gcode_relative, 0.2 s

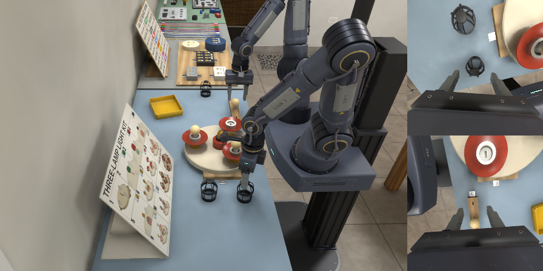R 280 -221 137, 0 1 -100, 100 -2 0, 54. L 303 221 104, 0 0 -100, -38 -92 0, 74. Base. Camera 504 967 854, -6 -79 -61, -100 5 2

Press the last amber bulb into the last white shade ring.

T1 G91 G1 X-6.3 Y-43.9 Z-9.9
